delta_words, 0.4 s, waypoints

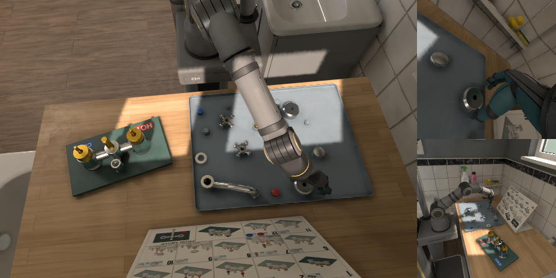R 240 706 185, 0 100 0, 92 0 -39, 58, tips 13 4 104, 20 75 105, 5 75 105. Base. Camera 1600, -3 91 41, 100 3 0

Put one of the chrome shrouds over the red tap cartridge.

R right 2 down 28 away 5 open 1t500500500i500500500m500501500 B500500500
